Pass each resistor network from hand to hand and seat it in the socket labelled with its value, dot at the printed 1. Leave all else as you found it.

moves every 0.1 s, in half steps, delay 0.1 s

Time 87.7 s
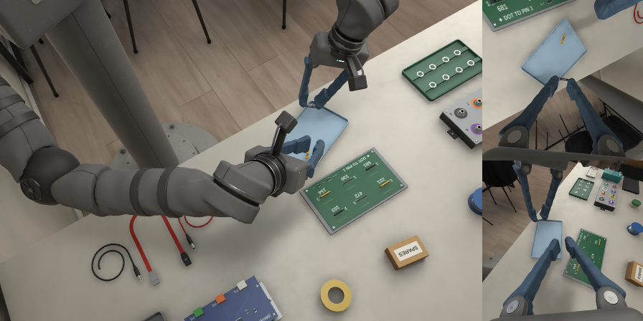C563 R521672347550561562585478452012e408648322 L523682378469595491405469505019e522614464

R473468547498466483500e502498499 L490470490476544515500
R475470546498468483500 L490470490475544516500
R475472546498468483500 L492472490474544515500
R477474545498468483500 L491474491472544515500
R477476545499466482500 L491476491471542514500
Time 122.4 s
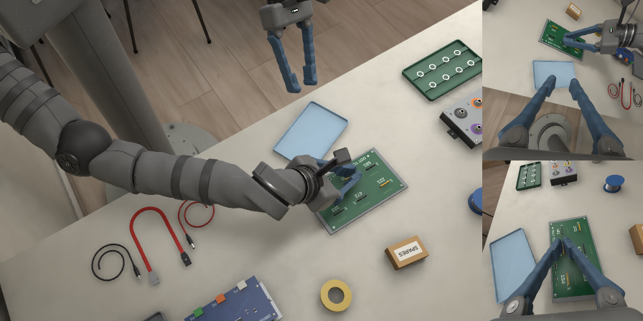C563 R543694339566565538551499414001e419649336 L519671379520575437423472442031e516622503

hold
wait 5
R500502500
R499504498
hold
R499504498
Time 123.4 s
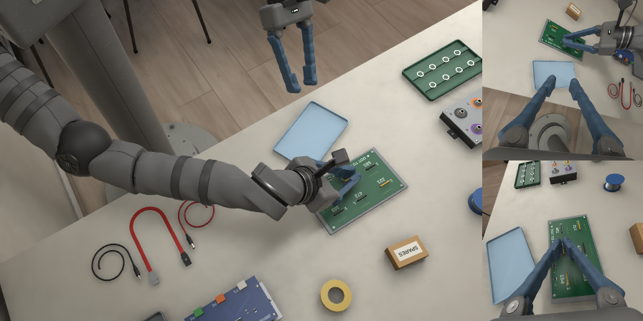C563 R543694339566565538551499414001e419649336 L519671379520575437423472442031e516622503

hold
hold
R500502500
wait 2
R500500500501498502510
R500500500501498502506
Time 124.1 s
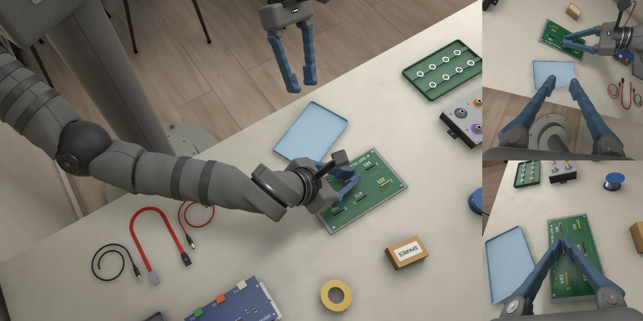C563 R543695339566565538551499414001e419649336 L519671379520575437423472442031e516622503

hold
R500500500500500500500
hold
hold
hold
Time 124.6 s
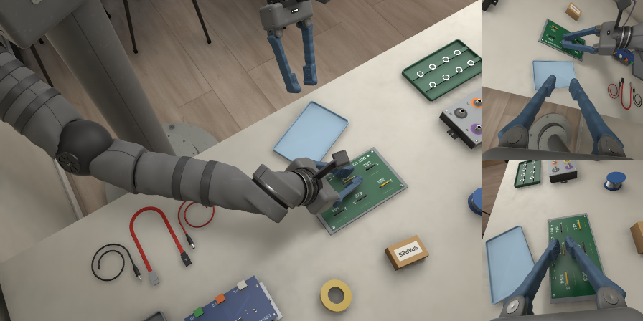C563 R543695339566565539551500414012e420648336 L519671379520575437423472442031e516622503

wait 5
R500492500
R499488503
R497486506
R495490512
R495496512
hold
